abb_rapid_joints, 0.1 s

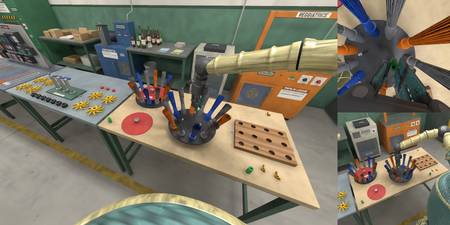R joints 119 19 59 95 117 70 17, 750 27 161, 0 0 -100, 72 -69 0, 18. Torso joints 622. Base. Camera 131 23 627, 72 21 -67, 28 -96 0
MoveAbsJ [118.8,19.5,59.3,95.3,116.9,69.7,17.4], vmax, fine, tool0;
g_MoveTo 18.2;
Set_torso [621.8];
Set_base [0.0,0.0,0.0];

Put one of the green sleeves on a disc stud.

MoveAbsJ [118.3,19.3,59.0,95.5,116.4,69.0,17.7], vmax, fine, tool0;
g_MoveTo 0.4;
Set_base [0.2,0.0,0.0];
